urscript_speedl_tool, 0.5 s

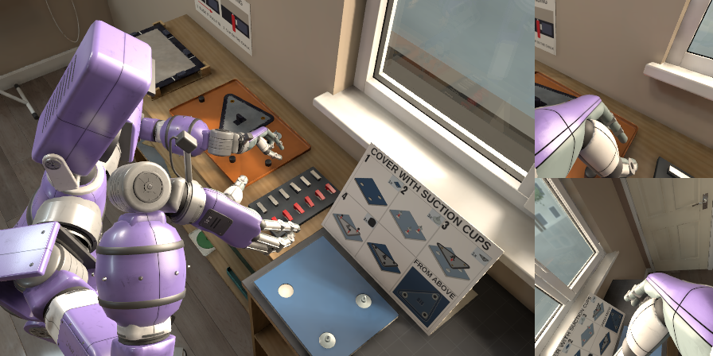R -10 628 461, 45 59 67, 68 25 -69, 96, tips 15 -12 123, 21 106 124, 4 106 125, -13 107 122. L 23 1109 1025, 72 68 -13, -18 0 -98, 14, tips 15 -26 124, 15 -67 126, 6 -43 74, -10 -40 66. Base. Camera 1195, -1 77 64, 100 1 0

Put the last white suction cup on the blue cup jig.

speedl(in_tool([0.000, 0.000, 0.000, 0.00, 0.00, 0.00]), a=5) # right
rq_move(0) # right
set_thumb([0.000, 0.000, 0.000]) # right
set_index([0.000, 0.000, 0.000]) # right
set_middle([0.000, 0.000, 0.000]) # right
set_ring([0.000, 0.000, 0.000]) # right
speedl(in_tool([-0.090, -0.201, -0.071, 0.29, 0.01, -0.25]), a=5) # left
rq_move(217) # left
set_thumb([0.000, 0.000, 0.000]) # left
set_index([0.000, 0.000, 0.000]) # left
set_middle([0.000, 0.000, 0.000]) # left
set_ring([0.000, 0.000, 0.000]) # left
set_base([0.000, 0.000, 0.000])
